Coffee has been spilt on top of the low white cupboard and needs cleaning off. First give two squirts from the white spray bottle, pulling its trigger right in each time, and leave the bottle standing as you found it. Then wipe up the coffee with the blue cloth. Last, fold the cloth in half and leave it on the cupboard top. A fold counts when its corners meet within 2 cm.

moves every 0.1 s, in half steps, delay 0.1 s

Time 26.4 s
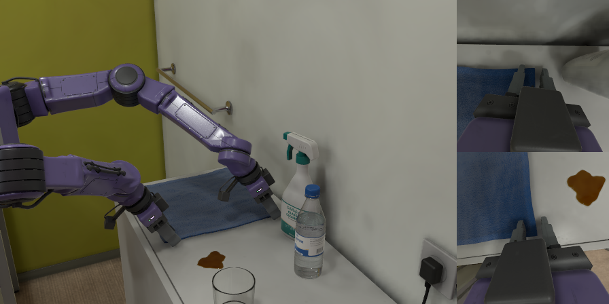C524 R464678524548585523542500409034e413592441 L530678554549586513526500403033e434595578

hold
hold
R502506499498500501466 L500508500498500501466
hold
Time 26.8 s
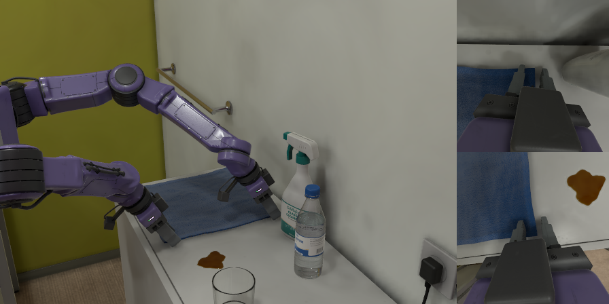C524 R464678523548584523542501409032e413592441 L530678554549586513525501403034e434595578

hold
hold
hold
hold
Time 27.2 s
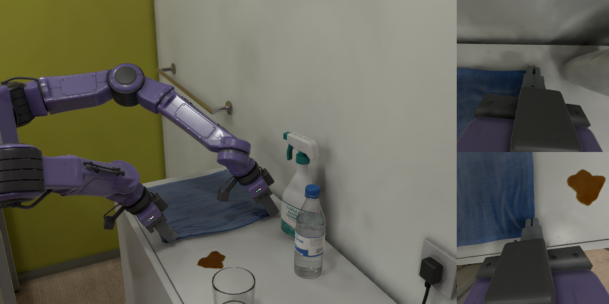C524 R464678524548584523542500409002e413592441 L530678554549586513525500403003e434595578

hold
hold
R501504497 L494492501
R499500498 L486472503
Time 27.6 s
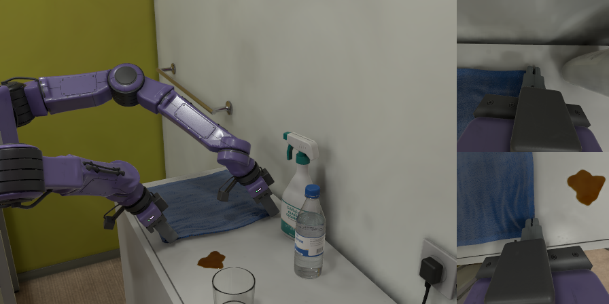C524 R464678524548584523542500409002e413592441 L530678554549586513525500403003e434595578

R497496499 L470452508
R496492500 L456438510
R495490498 L432450516
R495490498 L415472517
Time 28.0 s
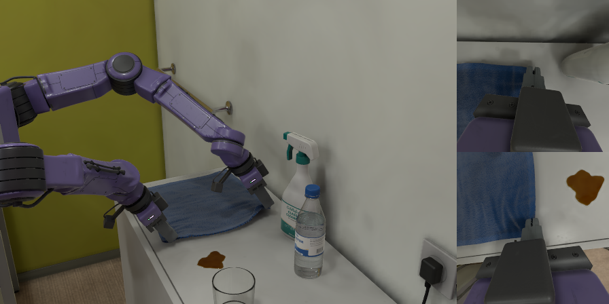C524 R464677523548585522542500409002e412592441 L525671555549586513525500403003e432589583

L404496518
R497496499 L406510517
R497496499 L427526514
R496494497 L451538509
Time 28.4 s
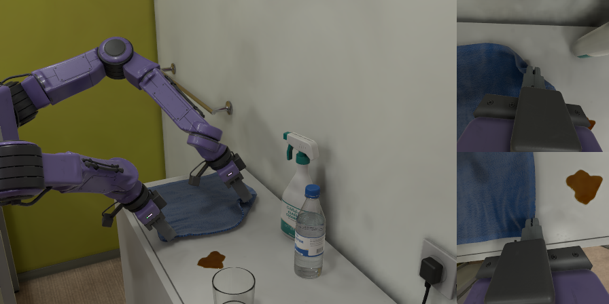C524 R463676523548585522542500409002e412591441 L510669558549586512525500403003e425581594

R494494496 L471548501501502502500
R488496495 L478548491501506502500
R471498487 L464534471501516502500
R452498479 L443518452499528503500
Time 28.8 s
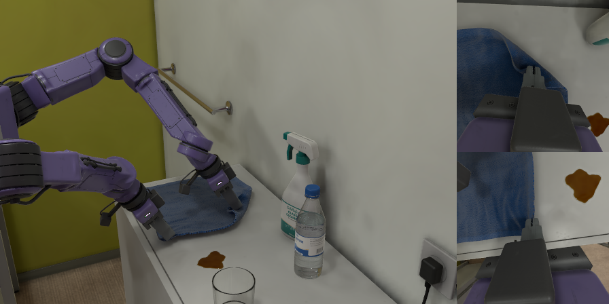C524 R462675523548585522542500409002e412590440 L504677558549587512524500403003e424582596

R437498471e496482469 L424508432499538503500
R431498465e494480461 L418508420499542503500
R442500459 L429508410500542504500
R456500455 L447508406498538505500e508498485
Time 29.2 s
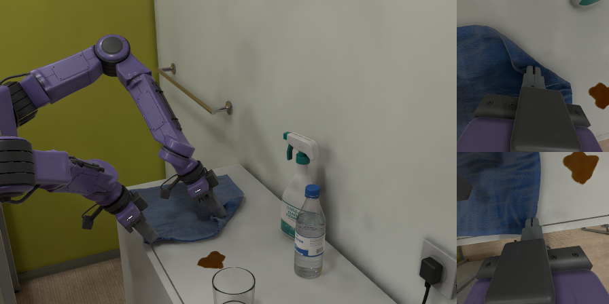C524 R452675518548585523542500409002e411587435 L493677548550587502504501400003e422580598

R472500456 L470508403498534505500e520502468
R482500460 L491508404499528503500e526504458
R496500464 L510508408499522503500e533506444
R503500465 L523508411499520503500e534512438
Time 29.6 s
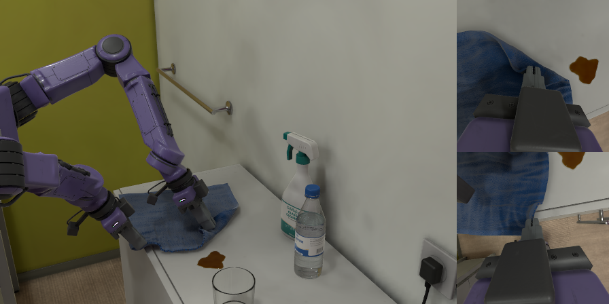C524 R446675511548585522542500409002e410584429 L488677532548587493485501401003e424579594

R507502465 L530506412499518503500e532514438
R509502464 L533508413499516503500
R511502463 L535508412498516501500
R511500463 L535506412498514501500
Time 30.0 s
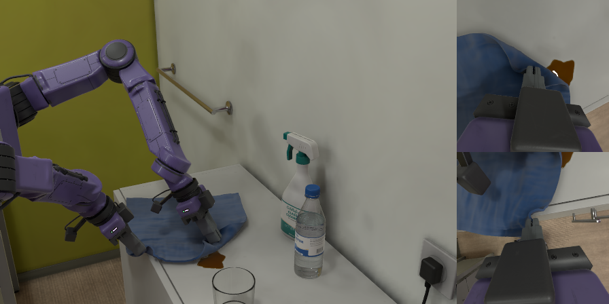C524 R447675505548585522542500409002e409583424 L492677518546588489476501403003e429581583

R511500463 L534508414498516501500
R507500465 L529508414498514501500
R498502465 L513508422498512501500
R489500470 L491508431500510500500
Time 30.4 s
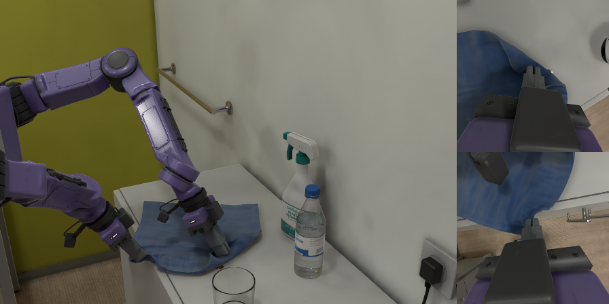C524 R448675499548585522542500409002e407582419 L497677504545588485468500405003e433584573

R479500475 L466506450
R472500485 L451506468
R471502501 L445508498499502503500
R474502515 L452508524
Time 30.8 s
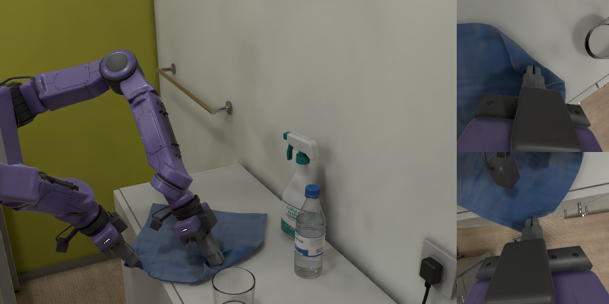C524 R445675495548585523542500409002e406581415 L492677496545588484465501406003e434584567

R480500528 L460508546
R487500533 L475508557
R500500531e510506524 L499508556
R512500525e509510518 L520508546
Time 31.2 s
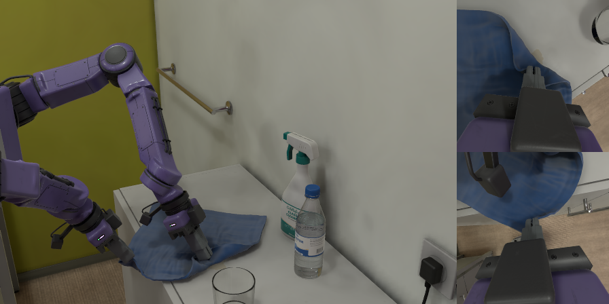C524 R442675499548585522542500409002e406581418 L486677503545588483465499406003e432581573

R521500507 L537508515
R524502490 L540508487
R520502481 L536506464
R514502480 L525506465
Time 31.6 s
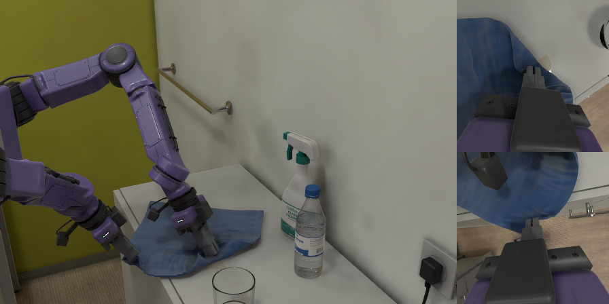C524 R444675501548585522542500409002e407582419 L491677505544588483465500406003e432581575

R503500496 L504508494
R493500517 L484506530
R482500536 L469508560
R479500544 L462508572
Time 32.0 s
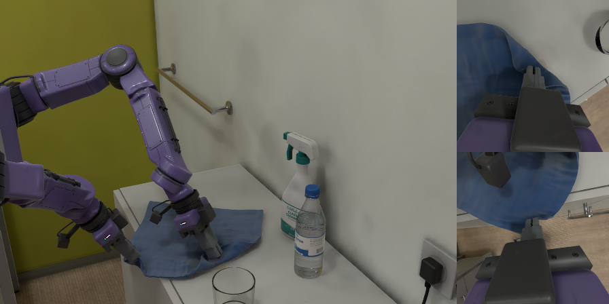C524 R445675500548585523542500409002e407582418 L491677504545588483465500406003e432582573

R479500539 L465508569e479492562
R485500532 L470508557
R489500519 L481508538
hold
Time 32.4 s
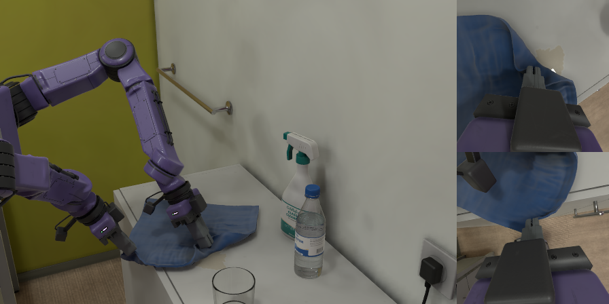C524 R441675507548585522542500409002e409582424 L486677515545588483465499406003e429580583

hold
hold
hold
R502490508 L499496521501496502500
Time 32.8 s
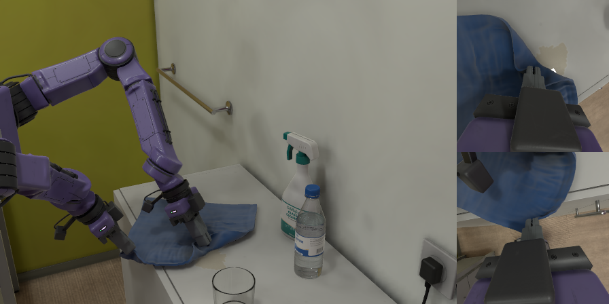C524 R441675507548585522542500409002e409582425 L485677516545588483465500406003e428579585

R503478516500498500500 L500484540498490501500
R503460530500496500500 L502464568496482500500
R504444540499494498500 L504444589492476497500
R501432548501492497500e495474516 L502428604491470495500
